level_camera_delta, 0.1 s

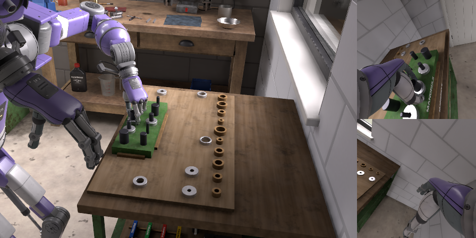R -178 365 498, 0 100 0, 97 0 -22, 96, tips 15 -12 123, 21 106 124, 4 106 125, -13 107 122. L -125 635 1056, 0 100 0, -54 0 84, 25, tips 15 -19 124, 15 -73 125, 7 -45 63, -10 -43 56. Base. Camera 690, 2 51 86, 100 -4 0

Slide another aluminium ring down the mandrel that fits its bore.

L500497500500500500508t500506500i500494500m500501504r500501503
